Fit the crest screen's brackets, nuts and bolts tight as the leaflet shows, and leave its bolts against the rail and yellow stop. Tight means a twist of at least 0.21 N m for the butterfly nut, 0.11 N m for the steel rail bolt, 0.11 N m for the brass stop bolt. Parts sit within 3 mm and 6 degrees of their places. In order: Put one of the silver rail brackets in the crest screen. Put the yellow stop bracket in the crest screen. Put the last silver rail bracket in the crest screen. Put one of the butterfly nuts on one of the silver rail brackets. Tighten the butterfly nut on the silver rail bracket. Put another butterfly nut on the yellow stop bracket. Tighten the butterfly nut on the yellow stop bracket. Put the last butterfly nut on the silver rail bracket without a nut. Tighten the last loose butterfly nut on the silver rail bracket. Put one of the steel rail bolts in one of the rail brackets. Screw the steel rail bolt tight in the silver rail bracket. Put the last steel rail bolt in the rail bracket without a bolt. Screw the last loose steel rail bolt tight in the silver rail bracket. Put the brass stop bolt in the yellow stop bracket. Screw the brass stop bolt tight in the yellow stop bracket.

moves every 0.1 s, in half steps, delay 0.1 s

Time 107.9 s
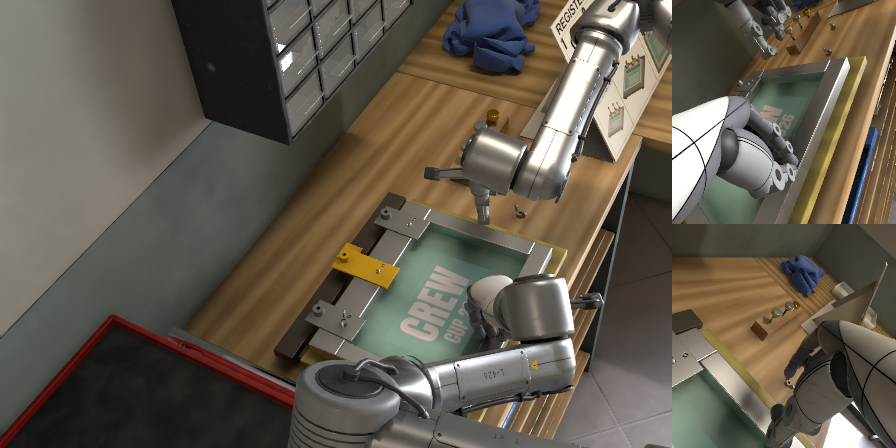C547 R539753494499600500527500596021t515524622i517577624m507547580r489543572e600671519 L535761434500600501536501407000t518454632i524443634m506442634r489439631e484679352

R568564553500524500500 Li500499501
R559568545500524500500 Lt499501501
R547560534501520499500 Lt499502501
R531544522500514500500 Lt499503501m500498501
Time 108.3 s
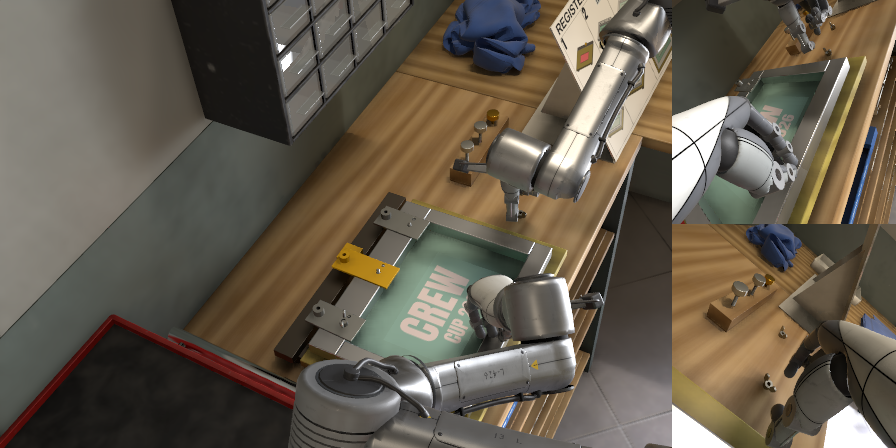C547 R554767504500600500544500590021t515524622i517577624m507547580r489543572e610678522 L535761434500600501536501407000t518454633i524443634m507442634r489439631e484679352

R516524512500508500500 Lt499504501i500498501
hold
Lt499504501i501497501
R500500497
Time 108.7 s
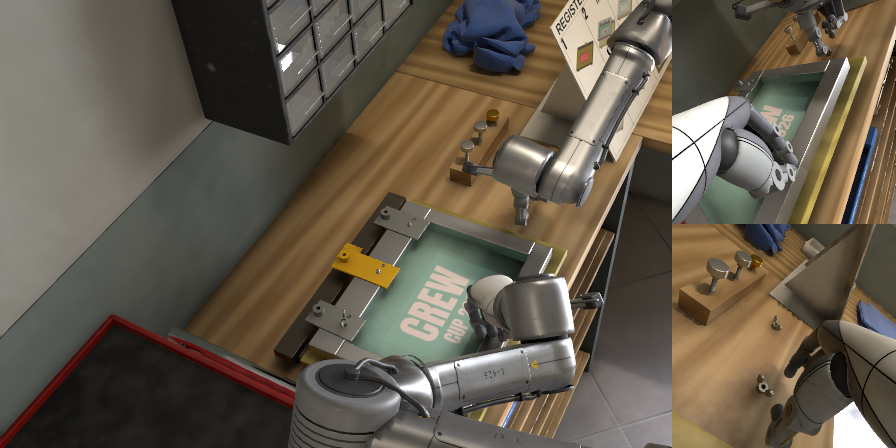C547 R557772507500600500548500588021t515524622i517577624m507547580r489543572e611680523 L535761434500600501536501407000t518454633i524443634m507442634r489439631e484679352

Lt499503501i500498501
R497500500t501504500i501496500 Lt499500501i500499501m500499501
R495502503t501505500i501495500 Lt500497499i500501500
R493506507t500502500i500498500 Lt500497499
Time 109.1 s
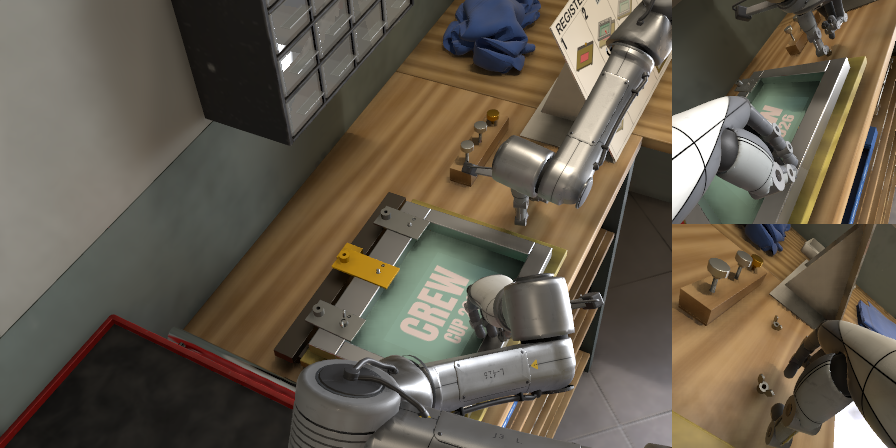C547 R556772507500600500548500588017t516527622i518574624m507547580r489543572e611680523 L535761434500600501536501407000t518454633i524443634m506442634r489439631e484679352

R492512512t501507499i501494498m500500499r500500499 Lt499499500i500499500m500499500
R491516510500498500500t500501500i500499500m500500501r500501500e489504498 Lt499500500
R493518507t500506499i501494499m500500499r500500499 Lt499501501
R496518502t500499500i500502501m500500501r500500501 Lt499500500
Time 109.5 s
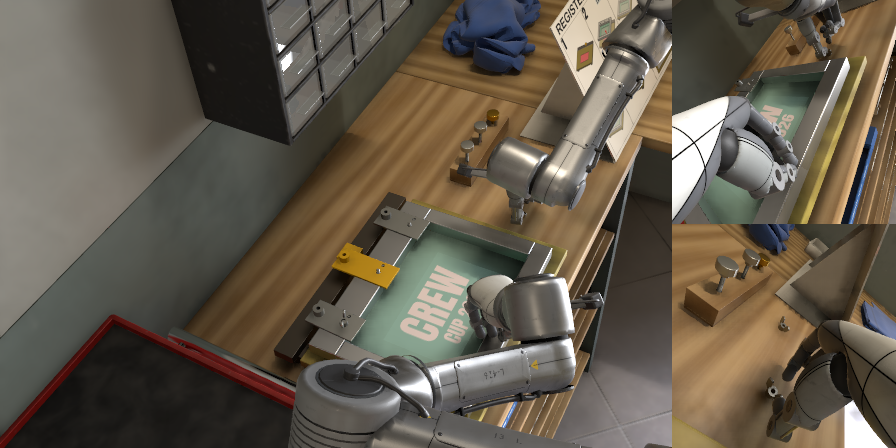C547 R554775510500600500547500588011t516531622i518570623m507547580r489544571e609681522 L535761434500600501536501407000t518454632i524443634m506442634r489439631e484679352

R499520499 Lt500497499i500501500
R500518500i499503501 Lt500496499i500502500m500501500
R500512500 Lt500495499
Lt500494498i500503499
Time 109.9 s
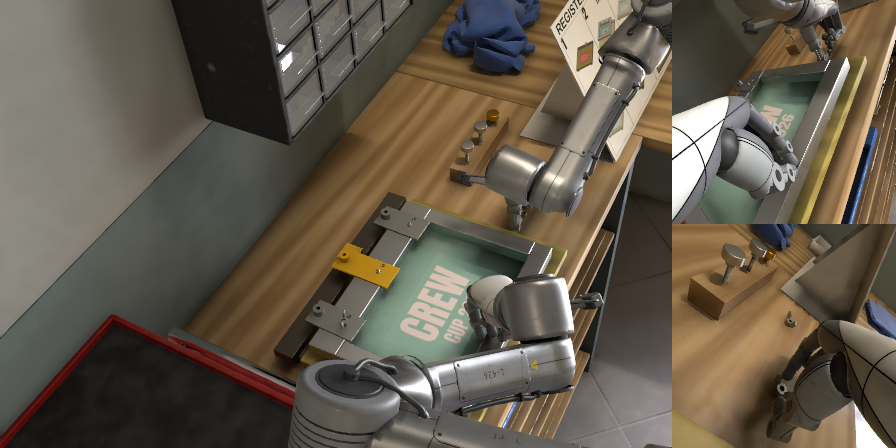C547 R554779510500600500547500588013t516530622i518572624m507547580r489543572e608684522 L535761434500600501536501407000t518454632i524443634m506442634r489439631e484679352

Lt500495498i500502499
Lt500498499i500501500m500499500
Lt499500500i500499500
Lt499498500i500500501
Rt500503500i500496500 Lt500496499i500501500
Rt501504500i501495500 Lt500492498i499503499m500501500
Lt500493498
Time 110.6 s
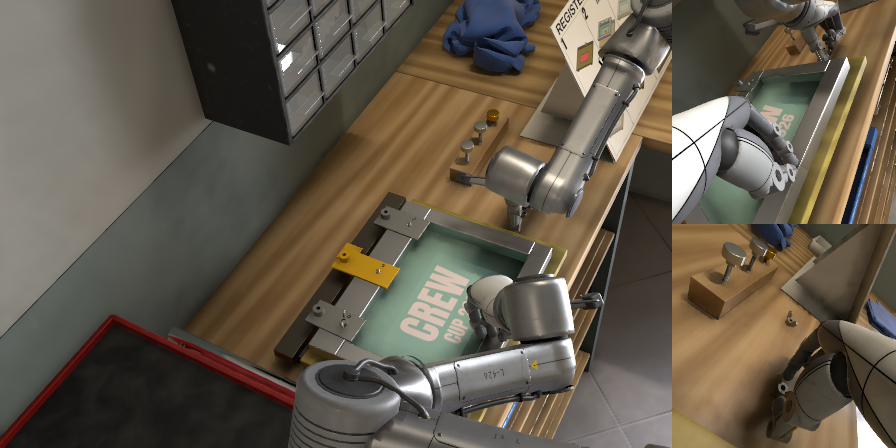C547 R554779510500600500547500588011t517531622i518570624m507547580r489543572e608684522 L535761434500600501536501407000t518454632i524444634m506442634r489439631e484679352

Rt501504500i501495500 Lt500495498i499502499
Rt500504500i500495500 Lt500497499i500501500m500499500
Rt500504500i500495500 Lt499499500m500499501
Rt500504500i500495500 Lt499499500
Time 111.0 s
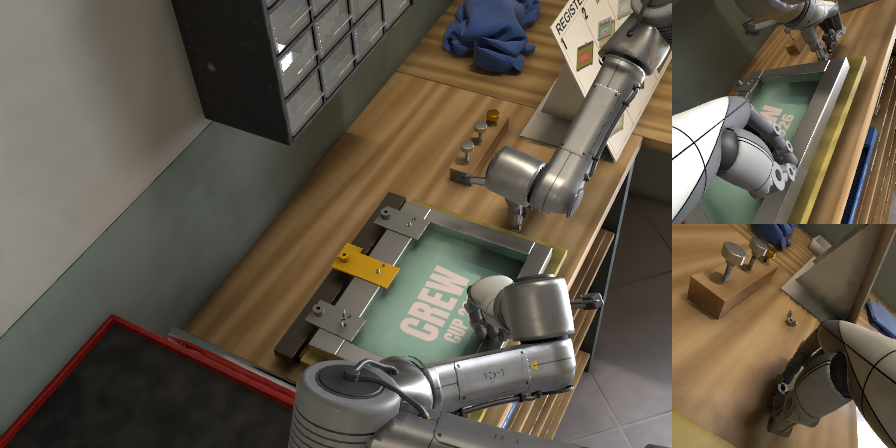C547 R554779510500600500547500588003t517536622i519564624m507547580r489543572e608684522 L535761434500600501536501407000t518454632i524443634m506442634r489439631e484679352

Rt500501500i500499500r500500499 Lt500497499
Rt500503499i501497498m500500498r500500498 Lt500498499
Rt500504498i501496497m500500496r500500497 Lt499499500
Rt500505499i501495498r500500497 Lt499500500i500499500
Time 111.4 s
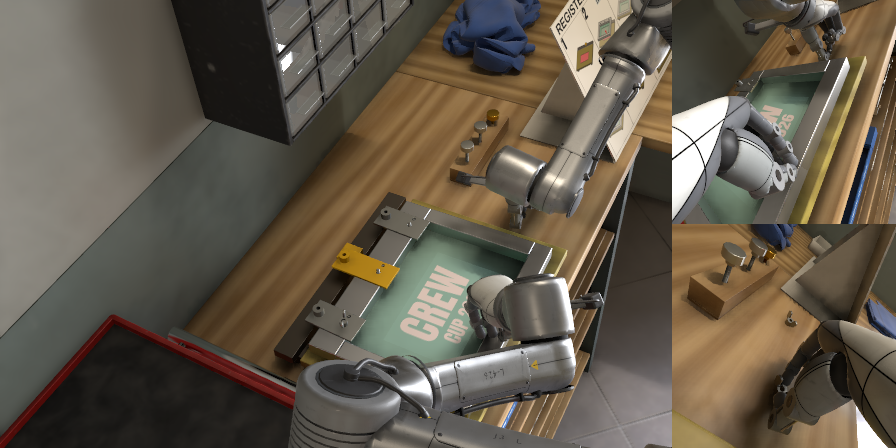C547 R554779510500600500547500588002t517537622i519563623m507547579r489543571e608684522 L535761434500600501536501407000t518454632i524444634m506443634r489439631e484679352

R499496499t500505499m500500496r500500497 Lt500498500i500500501
R500492497m500500497r500500497
R501488499m500500497r500500497 Lt500496499i500501500
R500484500m500500497r500500497 Lt500497499m500499500
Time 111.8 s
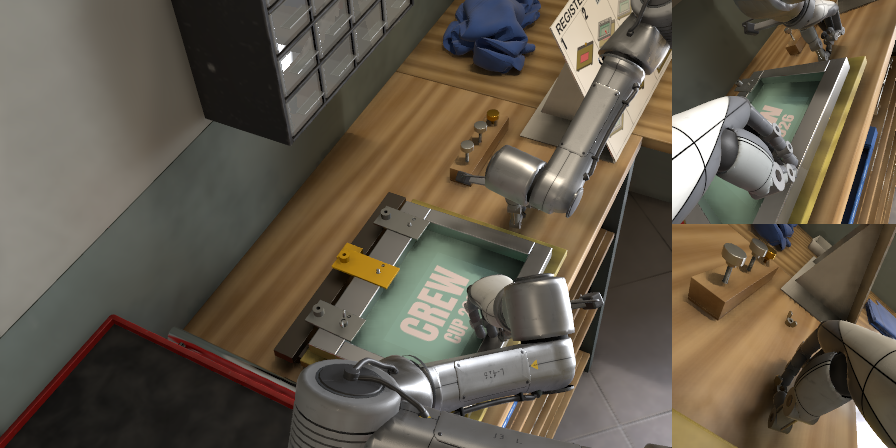C547 R554778510500600500547500588001t518538622i519562623m507547574r489543567e609683522 L535761434500600501536501407000t518454633i524444634m506443634r489439631e484679352

R499480499 Lt499499500i500499500
R499476499m500500497r500501497 Lt499501501i500498501m500498501
R499474499
R500476497 Lt499500500i500499500
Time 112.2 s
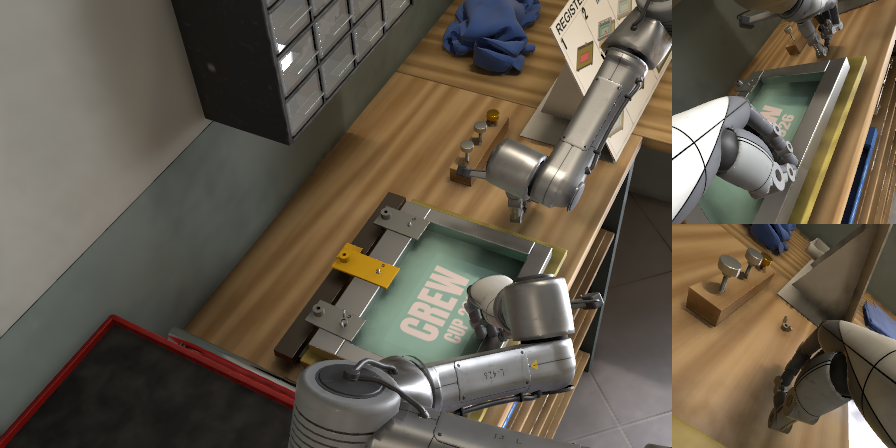C547 R554774510499600500547500588001t518538622i519562623m507547571r489544563e610681522 L535761434500600501536501407000t518454632i524443634m506442634r489439631e484679352

R500480497m500501499r500502499 Lt499501500
R500488500 Lt499502501i500498501
Lt499501501i500499501
Lt500497499i500502500m500500501
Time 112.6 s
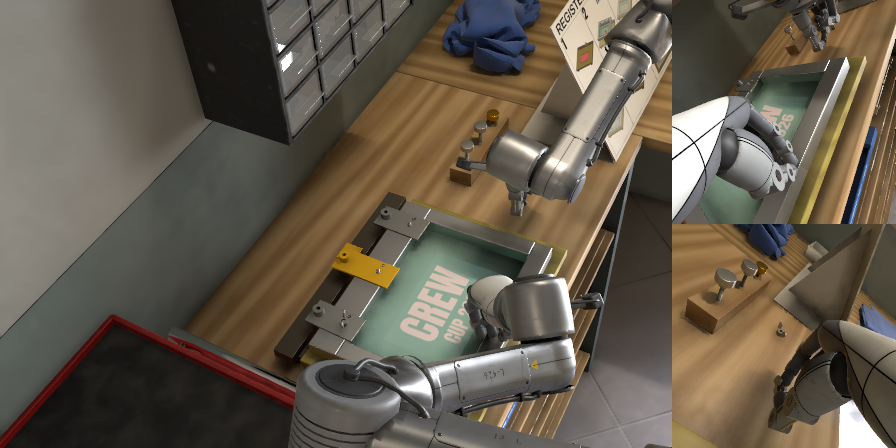C547 R554771510500600500547500588001t518538622i519562623m507548570r489546562e611679522 L535761434500600501536501407000t518454632i524443634m506442634r489439631e484679352

Lt500495498m500501500
Lt500498499i500501500m500499500
R493490493501498499500 Lt499500500i500499500
R479476484501492499500
R460462472500484500500 Lt500498500i500500501
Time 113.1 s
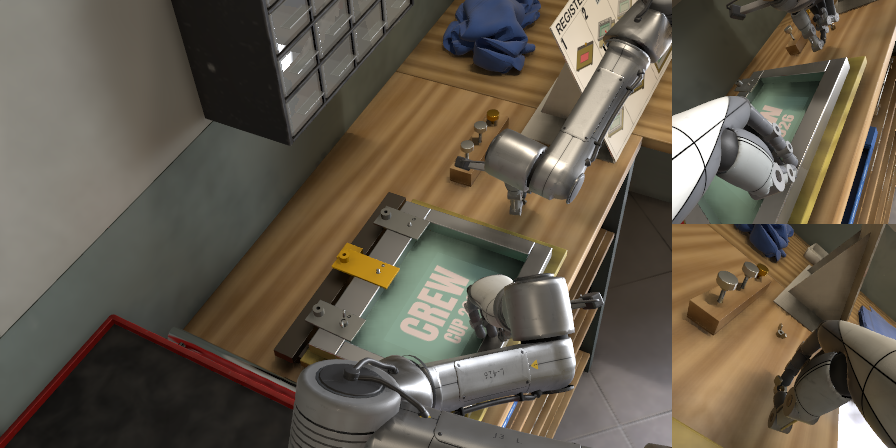C547 R552769508500600500545500589001t518538622i519562623m507548570r489546562e609678522 L535761434500600501536501407000t518454632i524443634m506442634r489439631e484679352

R440452462500478500500e455476487 Lt500494498i500503499m500501500
R425452452500476500500e435476480 Lt501489496i499505498m500503499
R415458445500476500500 Lt500490496i499504498m500502499
R412466443500476500500 Lt500492498i499504499m500501500
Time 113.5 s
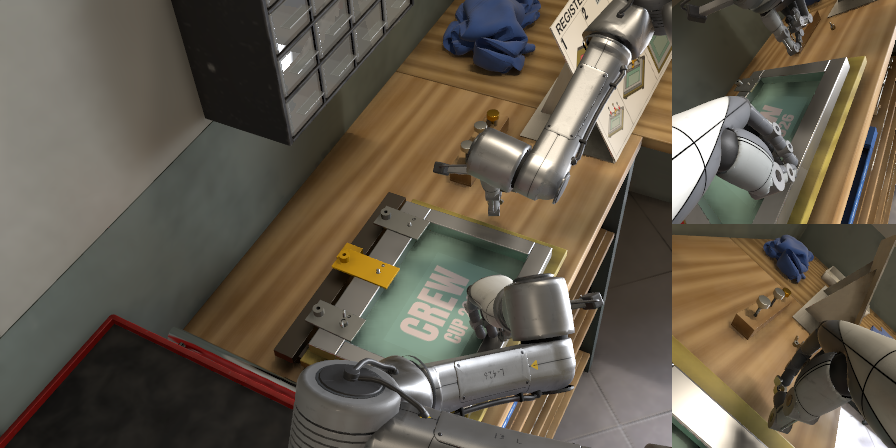C547 R537759499500600500529500596001t518538622i519562623m507548570r489546562e597674518 L535761434500600501536501407000t518453632i524443634m506444633r489439631e484679352

R410474441500476500500 Lt500493498i499503499
R407482441500476500500 Lt500494498
R406490440499476501500e421504459 Lt500496498i500502499m500499500
R406496440499476501500e422506455 Lt499498499i500501500
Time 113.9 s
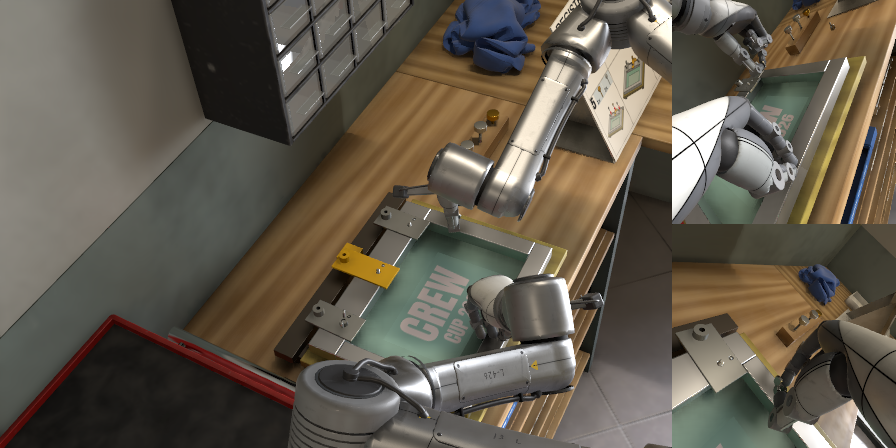C547 R520755488501600500514499599001t518538622i519562623m507548570r489546562e584674513 L535761434500600501536501407000t518453632i524443634m506443634r489439631e484679352

R407502441500476503500e427510453 Lt499499500m500498501
R410508441500474503500e432516453 Lt500496499i500502500m500500501
R413516444499472501500e436520451 Lt500490497i499505499m500501500
R428518454499474501500 Lt500491497
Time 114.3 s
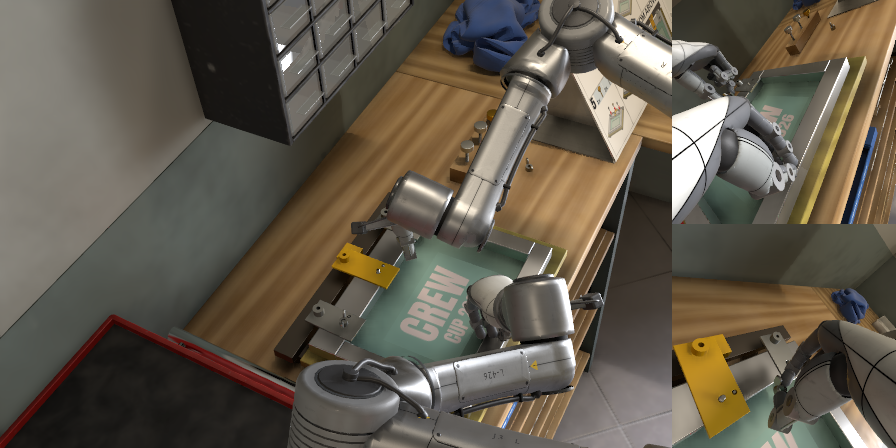C547 R500756475501600500495500600001t518538622i519562623m507548570r489546562e568676502 L535761434500600501536501407000t518454632i524443634m506443634r489439631e484679352

R447518466500478503500 Lt500492498i499504499
R469512480500486503500 Lt500496498i500502499m500499500
R490506493 Lt499498500i500501500
Lt499501500i500499500m500498501
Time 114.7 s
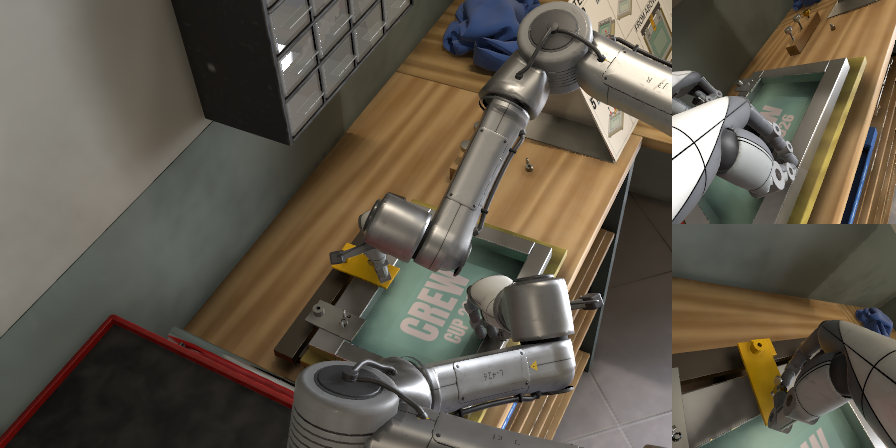C547 R490759469501600500482500598001t518538622i519562623m507548570r489546562e560679495 L535761434500600501536501407000t518453632i524443634m506443634r489439631e484679352

Lt499501501i500499501
hold
Lt499500500i500500501
R501502501 Lt499499500
R501504501 Lt499501500i500499500
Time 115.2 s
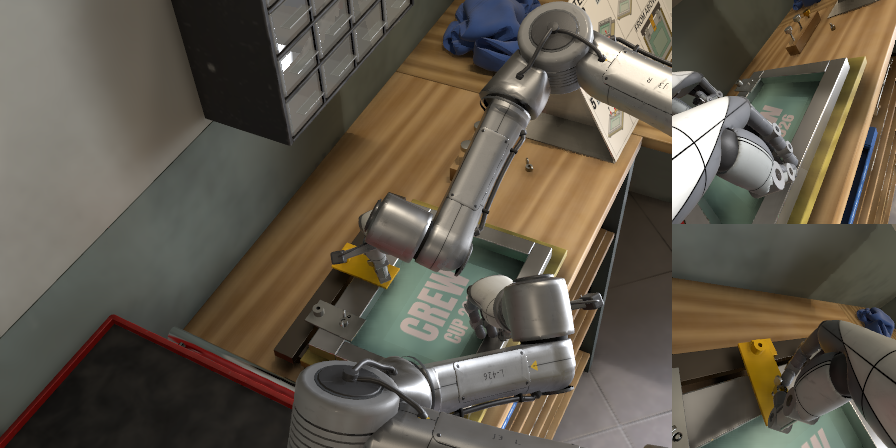C547 R490760469500600500482500598001t518538622i519562623m507548570r489546562e560679496 L535761434500600501536501407000t518454632i524444634m506442634r489439631e484679352

R501506501 Lt499502501i500498501m500498501
R501506499 Lt499503501
R501506499 Lt499501501i500499501m500499501
R500506500 Lt499500500
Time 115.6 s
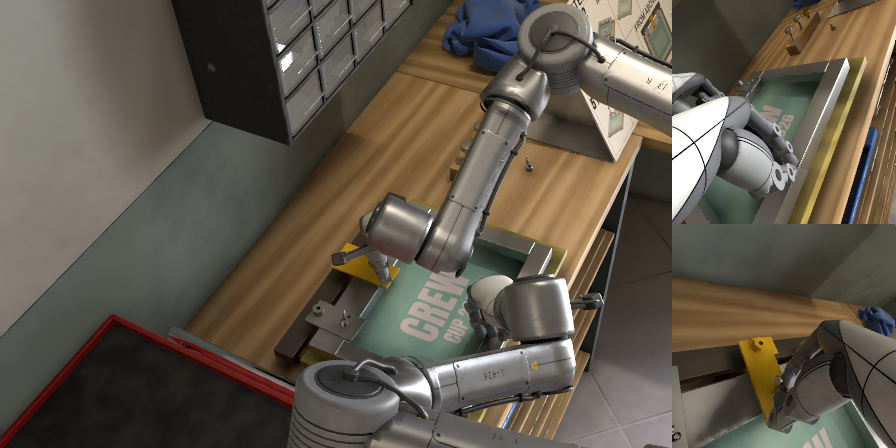C547 R490761469500600500482500598001t518538622i519562623m507548570r489546562e560680496 L535761434500600501536501407000t518454632i524444634m506442634r489439631e484679352

R500504500 Lt499500500
Lt499502501
R500502500 Li500498501m500498501
hold
Lt499503501
Ri500497499 Lt499504501i501497501
Rt500502499i500498499
Rt500499500i501500500 Lt499505501
R501498499i500501500 Lt499501501i500498501
R501494499t500499500 Lt500497499i500501500m500499500
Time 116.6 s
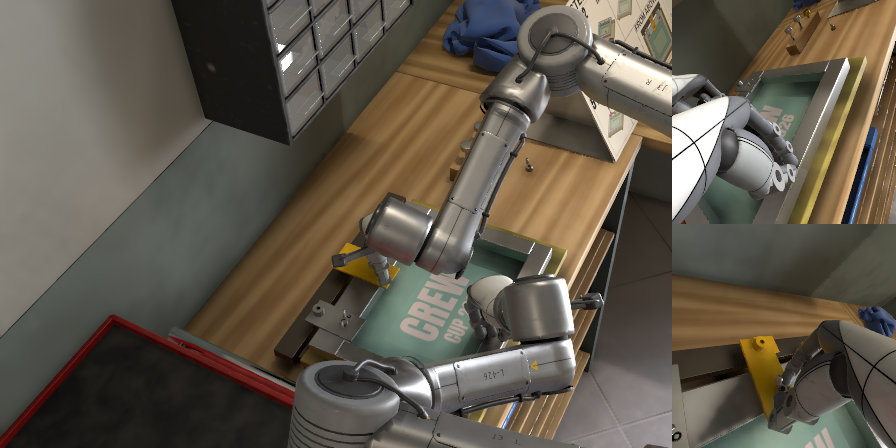C547 R490761469500600500482500598003t517537622i519564624m507548570r489546562e560681496 L535761434500600501536501407000t518454632i524444634m506442634r489439631e484679352

R500486500t500499500i500501500 Lt500493498i500502499m500501500
R500478500t500498500i500501500 Lt500493498
R501472499499498501500t499495500i499506500m500500502r500499502 Lt500494498m500501500
R503472500500496500500t499492500i499509500m500499506r500498505 Lt500495498
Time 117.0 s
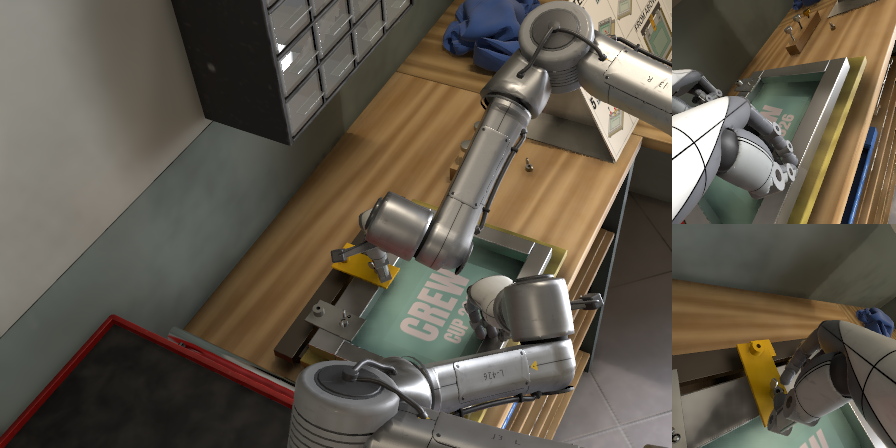C547 R490757469500600500482500598006t517535622i519566624m507548570r489546562e561678497 L535761434500600501536501407000t518453632i525443634m506443634r489439631e484679352

R507478498500486500500t498489500i498511499m500500507r500499506e510480507 Lt500496499i499502500m500499500
R511484497500474500500t498488500i498511499m499500506r500499506 Lt500497499
R518488498500460500500t498488502i499511501m499500505r500499505 Lt500496499
R522494496500448500500t498489505i499511505 Lt500496499
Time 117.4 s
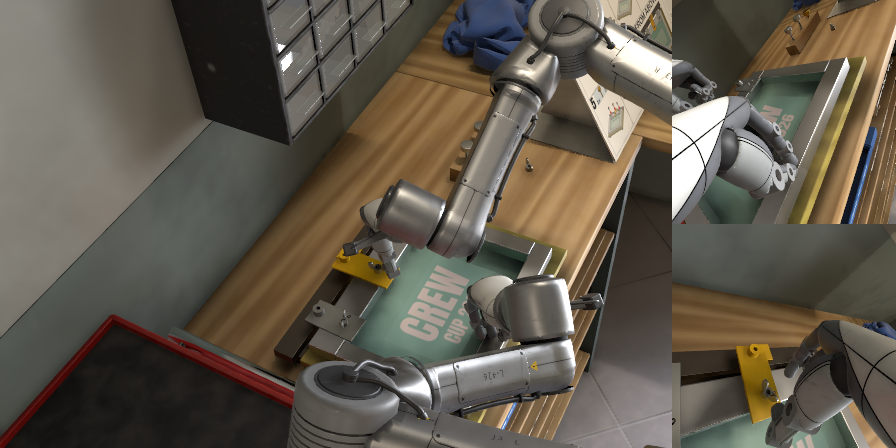C547 R493753469500600500464500593026t515521622i517580623m507547578r489544570e566674500 L535761434500600501536501407000t518454632i524443634m506442634r489439631e484679352

R527498494500444500500t498489508i500509507 Lt500496499
R527498494500442500500t497488509i500511510e553490537 Lt500497499
R525498493499442501500t497486507i500511508 Lt500497499i500501500
R524498494497446500500i500510504 Lt500498500
